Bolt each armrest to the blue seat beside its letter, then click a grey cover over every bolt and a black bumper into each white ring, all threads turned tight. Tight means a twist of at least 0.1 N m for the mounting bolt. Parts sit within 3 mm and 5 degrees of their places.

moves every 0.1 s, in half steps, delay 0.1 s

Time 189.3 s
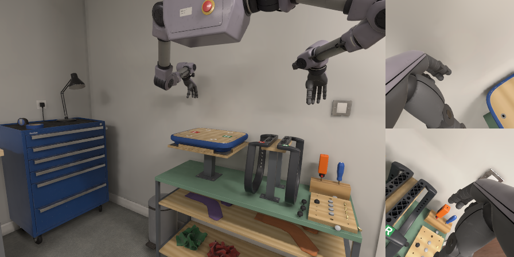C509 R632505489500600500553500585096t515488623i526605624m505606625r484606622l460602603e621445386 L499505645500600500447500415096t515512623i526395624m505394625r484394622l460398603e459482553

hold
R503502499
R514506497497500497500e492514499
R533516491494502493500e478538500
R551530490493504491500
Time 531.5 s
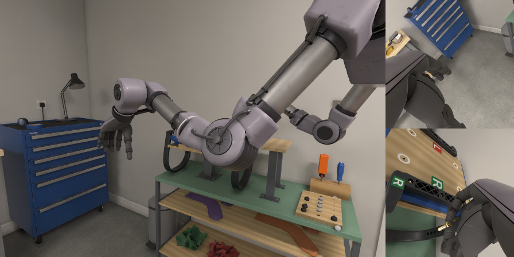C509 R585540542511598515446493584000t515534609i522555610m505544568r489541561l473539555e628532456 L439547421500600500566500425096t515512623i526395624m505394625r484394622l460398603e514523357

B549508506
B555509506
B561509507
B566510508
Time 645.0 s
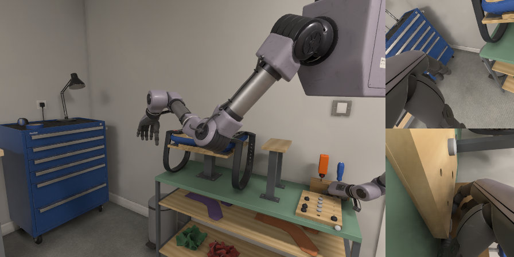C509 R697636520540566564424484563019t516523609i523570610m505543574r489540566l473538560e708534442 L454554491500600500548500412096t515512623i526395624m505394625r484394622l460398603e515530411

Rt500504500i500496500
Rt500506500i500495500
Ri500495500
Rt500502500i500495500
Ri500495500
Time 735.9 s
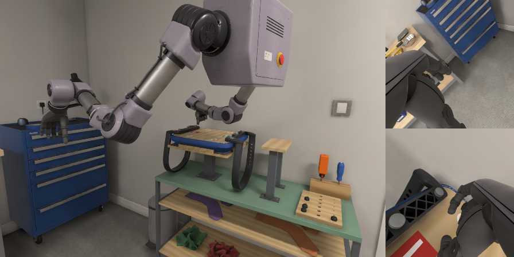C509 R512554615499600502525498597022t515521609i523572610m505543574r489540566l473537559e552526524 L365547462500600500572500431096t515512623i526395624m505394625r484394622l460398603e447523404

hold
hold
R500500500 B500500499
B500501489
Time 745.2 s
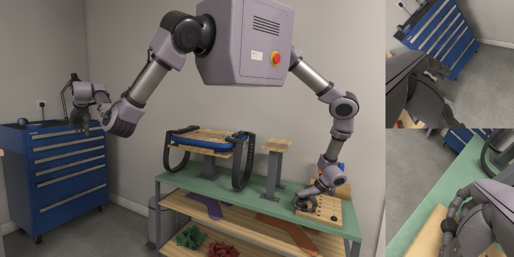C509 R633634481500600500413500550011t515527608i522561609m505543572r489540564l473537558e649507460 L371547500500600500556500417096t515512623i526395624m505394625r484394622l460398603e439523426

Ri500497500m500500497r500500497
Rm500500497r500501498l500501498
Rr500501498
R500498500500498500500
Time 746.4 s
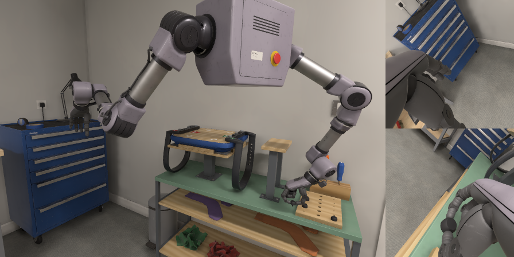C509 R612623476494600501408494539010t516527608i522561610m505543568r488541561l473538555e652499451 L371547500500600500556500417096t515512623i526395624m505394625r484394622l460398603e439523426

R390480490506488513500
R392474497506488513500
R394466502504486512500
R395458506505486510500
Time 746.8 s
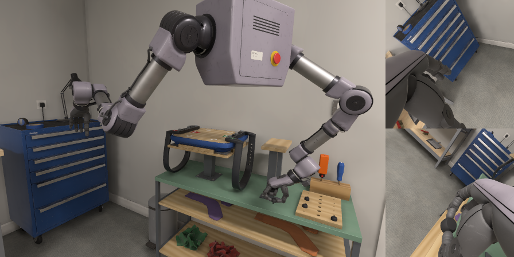C509 R588617475484599504406484529010t516527608i522561610m505543568r488541561l473538555e643502439 L371547500500600500556500417096t515512623i526395624m505394625r484394622l460398603e439523426

R403450507503486510500
R407442509503486508500
R410434510503488508500
R411426513502488507500
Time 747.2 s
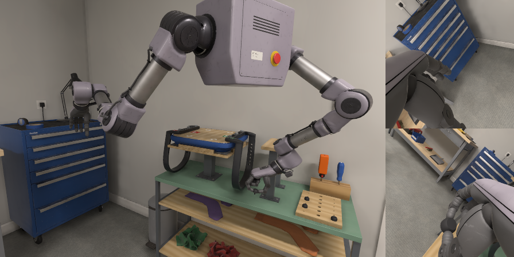C509 R567605477477597504405477520010t516527608i522561610m505543568r488541561l473538555e633505427 L371547500500600500556500417096t515512623i526395624m505394625r484394622l460398603e439523426

R419422516499488504500
R425420522498488506500
R428418530495486507500
R432420538491482507500
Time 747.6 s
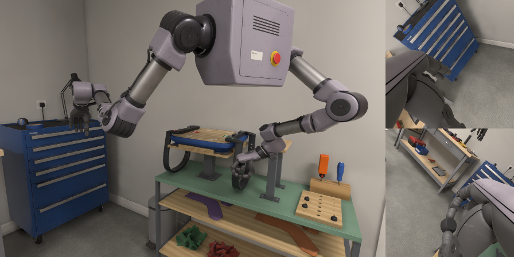C509 R551588481473596500404474511010t516527608i522561610m505543568r488541561l473538555e620508420 L371547500500600500556500417096t515512623i526395624m505394625r484394622l460398603e439523426

R432422549487480510500
R432428555485480511500
R434428565484482509500
R437432570484484507500
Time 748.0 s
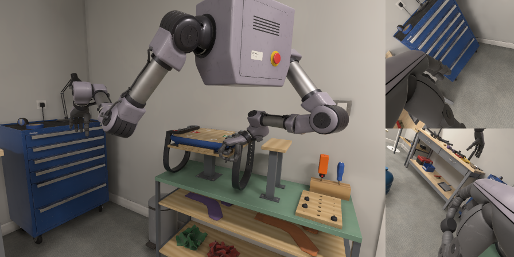C509 R536572492468594486405468501010t516527608i522561610m505543568r488541561l473538555e612522431 L371547500500600500556500417096t515512623i526395624m505394625r484394622l460398603e439523426

R437434574487486506500
R441438576492488505500
R439440579497492503500
R440444584500494500500
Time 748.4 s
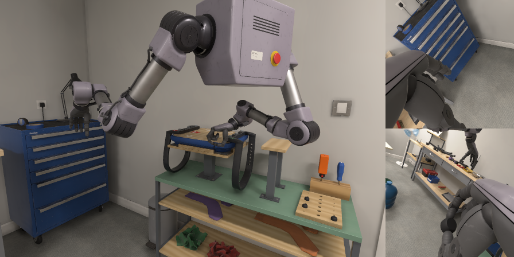C509 R523559507467592478406465495010t516527608i522561610m505543568r488541561l473538555e602535453 L371547500500600500556500417096t515512623i526395624m505394625r484394622l460398603e439523426

R442452589503496497500
R449462594507496494500
R454474598508498490500
R456484603511500487500
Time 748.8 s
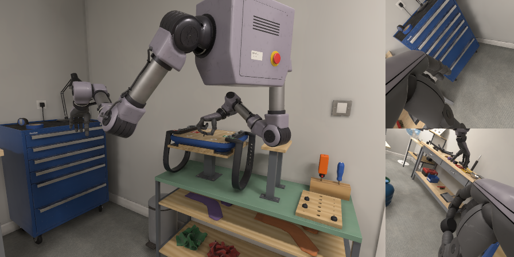C509 R512550527472594480405470491010t516527608i522561610m505543568r488541561l473538555e585541476 L371547500500600500556500417096t515512623i526395624m505394625r484394622l460398603e439523426

R458496604512504485500
R461502607512504485500
R463506606512504485500
R465510607513504484500
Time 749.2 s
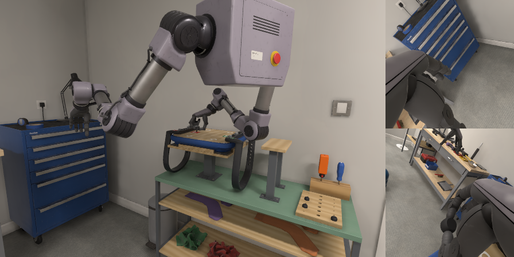C509 R504550550482598488402481491010t516527608i522561610m505543568r488541561l473538555e570538495 L371547500500600500556501417096t515512623i526395624m505394625r484394622l460398603e439523426

R463514606514506482500
R463516606514506482500
R464520604512506481500
R468524595511506483500
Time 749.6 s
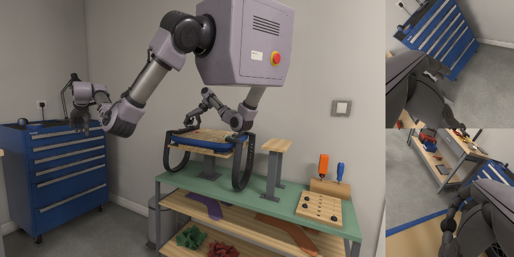C509 R496554573495600496400494493010t516527608i522561610m505543568r488541561l473538555e556529510 L371547500500600500556500417096t515512623i526395624m505394625r484394622l460398603e439523426

R479534560509504488500
R491542529
R500532504t500502500i500497498
hold
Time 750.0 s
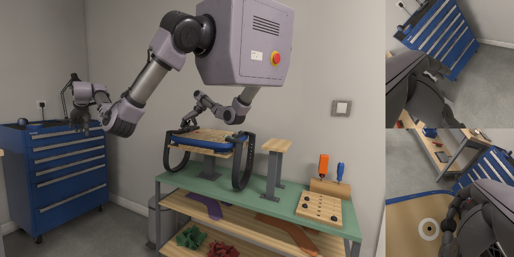C509 R493560581500600499400500495010t516527608i522561610m505543568r488541561l473538555e552525515 L371547500500600500556500417096t515512623i526395624m505394625r484394622l460398603e439523426

hold
R498502499
hold
hold
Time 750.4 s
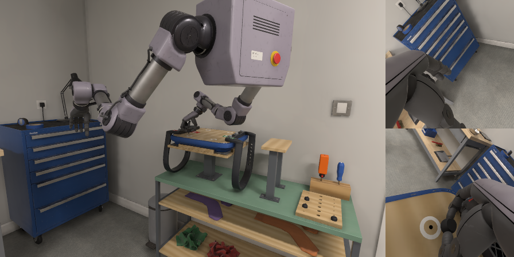C509 R493561581500600500400500495011t515527609i522561609m505543568r488541561l473538555e552526515 L371547500500600500556500417096t515512623i526395624m505394625r484394622l460398603e439523426

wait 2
R503504486500498500500
R508510475500494500500
R507516477
R503516486
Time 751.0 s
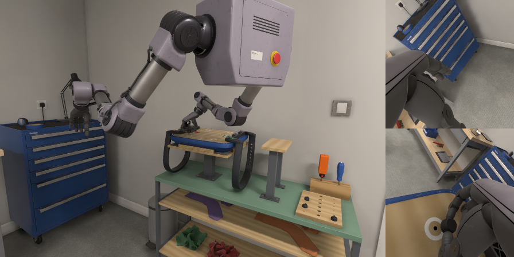C509 R494562578500600500400500493011t515527609i522561609m505543568r488541561l473538555e553527512 L371547500500600500556500417096t515512623i526395624m505394625r484394622l460398603e439523426

R500518496
R501516498t500502499i500498499
R500510500t500501500i500499500
R500504500t500499500i500501500
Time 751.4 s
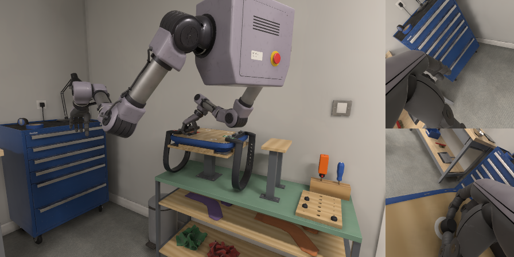C509 R494565577500600500400500492011t515527609i522561609m505543568r488541561l473538555e554528511 L371547500500600500556500417096t515512623i526395624m505394625r484394622l460398603e439523426

hold
Rt500499500i500501500
Rt500498500i500501500
Rt500496500i500503500
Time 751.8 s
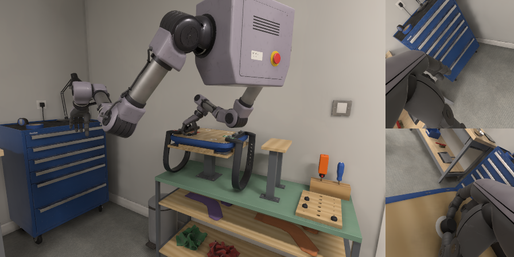C509 R494566577500600500400500492012t515525609i522562609m505543568r488541561l473538555e554528511 L371547500500600500556500417096t515512623i526395624m505394625r484394622l460398603e439523426

Rt501494500i501508500m500500502r500500502l500500501
Rt501497500m500500504r500499503l500499503
Rt501500500m500500504r500499504
Rm500500503r500499503l500499503
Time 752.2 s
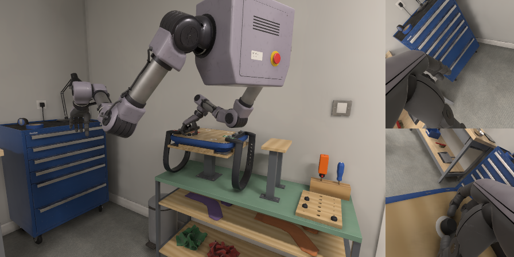C509 R494566577500600500400500492021t516520609i523570609m505543571r489541563l473538557e554528511 L371547500500600500556500417096t515512623i526395624m505394625r484394622l460398603e439523426

Rm500500502
Rr500500501l500500501
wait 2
R500482500498496499500t499499499i500502500
R503460497497494501500
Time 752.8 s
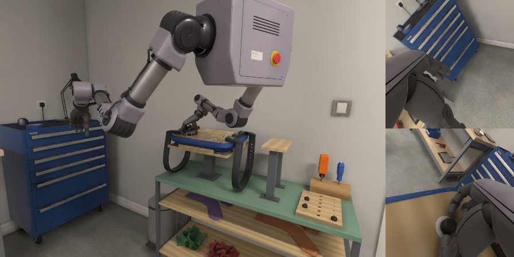C509 R494565576500600499400500492020t516522609i523570610m505543574r489540566l473537559e553528511 L371547500500600500556500417096t515512623i526395624m505394625r484394622l460398603e439523426

R516442480497492514500t500499500i500501500
R534440455497490525500
R548452437496492533500
R552466428496494539500
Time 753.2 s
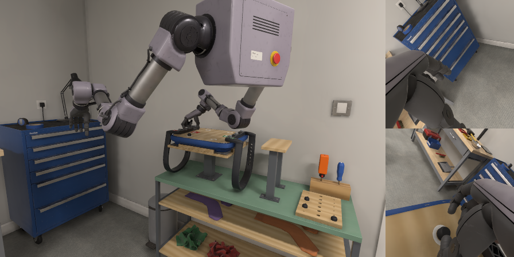C509 R499554571488599498402488486022t516521609i523572610m505543574r489540566l473537559e565533508 L371547500500600500556500417096t515512623i526395624m505394625r484394622l460398603e439523426

R553478420495496541500
R555484412495496541500
R558488405493496540500
R560488401493498540500
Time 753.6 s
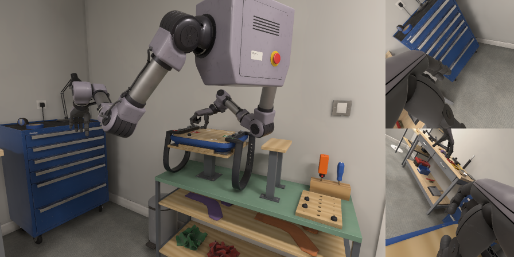C509 R509548554461592495409461484022t516521609i523572610m505543574r489540566l473537559e596537497 L371547500500600500556500417096t515512623i526395624m505394625r484394622l460398603e439523426

R557486396494502538500
R554486392494504536500
R548492392494508532500
R545498389493512529500
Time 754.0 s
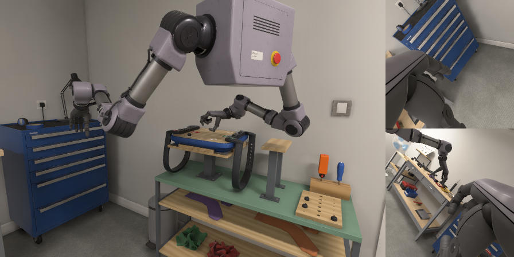C509 R520545532439579493422439487022t516521609i523572610m505543574r489540566l473537559e630526484 L371547500500600500556500417096t515512623i526395624m505394625r484394622l460398603e439523426

R540510387492518527500
R532524390494524521500
R529536391494528515500
R530546396492528510500
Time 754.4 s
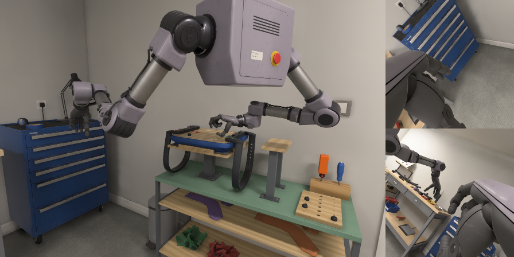C509 R528547510426567500433426501022t516521609i523572610m505543574r489540566l473537559e643514460 L371547500500600500556500417096t515512623i526395624m505394625r484394622l460398603e439523426

R535560410493526502500
R542574424491524495500
R546584436490518492500
R548590448489514489500
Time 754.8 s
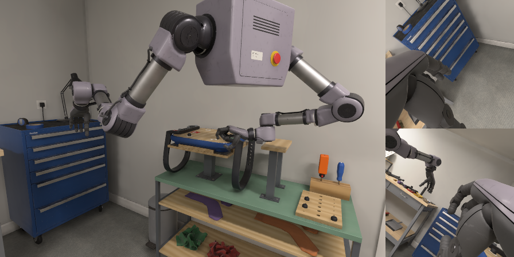C509 R536561492427568511435427518022t516521609i523572610m505543574r489540566l473537559e642506440 L371547500500600500556500417096t515512623i526395624m505394625r484394622l460398603e439523426

R551592457490512487500
R554592459490512487500
R560588461491512486500
R564588462491512486500
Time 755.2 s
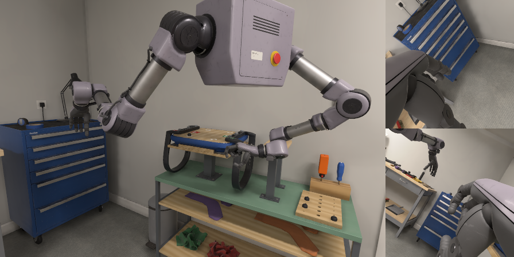C509 R547580482434574512431434530022t516521609i523572610m505543574r489540566l473537559e641504436 L371547500500600500556500417096t515512623i526395624m505394625r484394622l460398603e439523426

R570582469491512484500
R574574475492510482500
R584568483490508481500
R593562493491504479500
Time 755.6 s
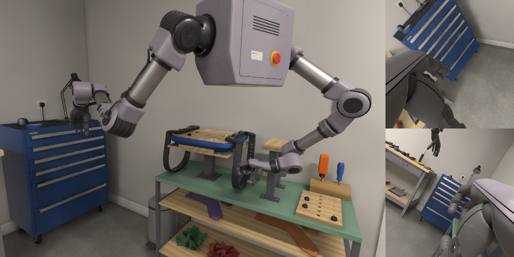C509 R562598476445582512427445540022t516521609i523572610m505543574r489540566l473537559e643503438 L371547500500600500556500417096t515512623i526395624m505394625r484394622l460398603e439523426

R599554504491502479500
R601548511489502479500
R601540516491500479500
R602536518492500477500
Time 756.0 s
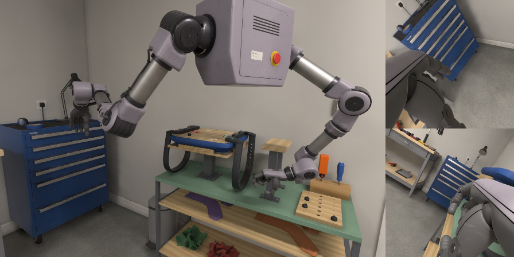C509 R584609477457590507421459545022t516521609i523572610m505543574r489540566l473537559e649501448 L371547500500600500556500417096t515512623i526395624m505394625r484394622l460398603e439523426

R604534519492500476500
R606532520492502476500
R604528519494502476500
R606526520495502474500
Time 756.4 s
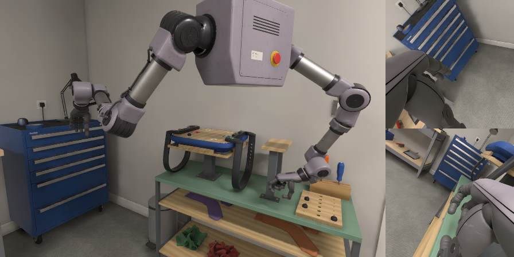C509 R607616481473596502415475547022t516521609i523572610m505543574r489540566l473537559e654498457 L371547500500600500556500417096t515512623i526395624m505394625r484394622l460398603e439523426

R604524519497504475500
R606522520497506473500
R604524519499506474500
R594526517500506478500
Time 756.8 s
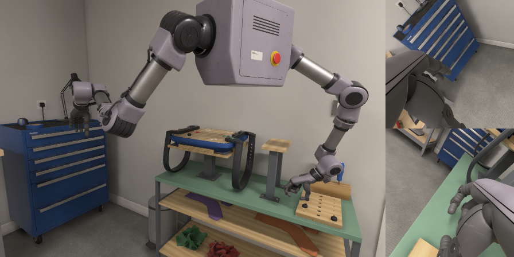C509 R630621485491600500414492550022t516521609i523572610m505543574r489540566l473537559e657496464 L371547500500600500556500417096t515512623i526395624m505394625r484394622l460398603e439523426

R562534511501504485500
R528540504501502492500
R504528500
hold
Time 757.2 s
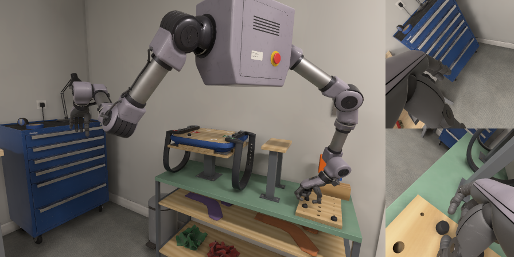C509 R642629487500600500415500552022t516521609i523572610m505543574r489540566l473537559e653502465 L371547500500600500556500417096t515512623i526395624m505394625r484394622l460398603e439523426

R503500499
hold
hold
hold
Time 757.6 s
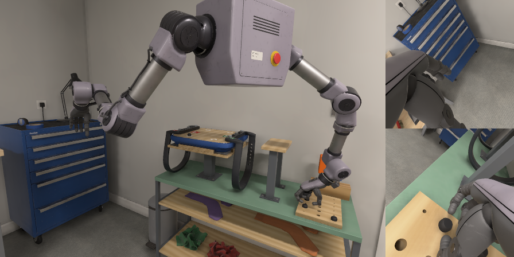C509 R642629487500600500415500552022t516521609i523572610m505543574r489540566l473537559e653502465 L371547500500600500556500417096t515512623i526395624m505394625r484394622l460398603e439523426

R493510508498498499500
R487522516498494499500
R487528516
R495524507
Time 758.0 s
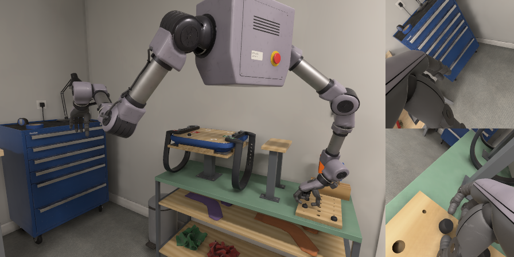C509 R640632489500600500413500550022t516521609i523572610m505543574r489540566l473537559e651506466 L371547500500600500556500417096t515512623i526395624m505394625r484394622l460398603e439523426

R500514500
hold
hold
Rt500502500i500498500
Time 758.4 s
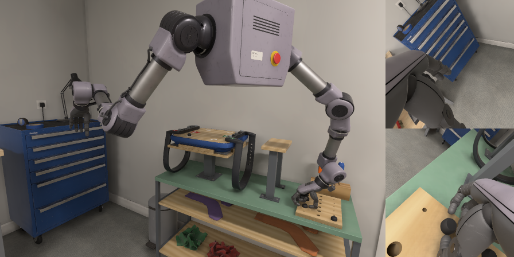C509 R640634490500600500413501550022t516521609i523572609m505543574r489540566l473537559e649508466 L371547500500600500556500417096t515512623i526395624m505394625r484394622l460398603e439523426

Rt500506500i500495500
hold
Ri500495500
Rt500501500i500495500
Ri500495500
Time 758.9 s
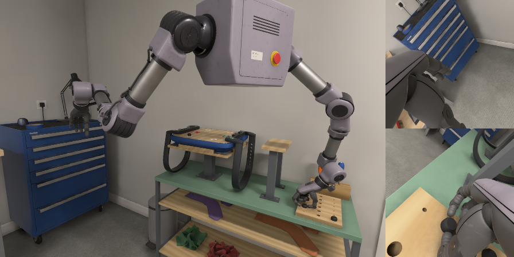C509 R640634490500600500413501550013t516526609i523566609m505543574r489540566l473537559e649508466 L371547500500600500556500417096t515512623i526395624m505394625r484394622l460398603e439523426

Rt500501500i500495500
Rt500503500i500495500
Rt500500499i500499499
Rt500502499i500499499m500500498r500500499l500500499
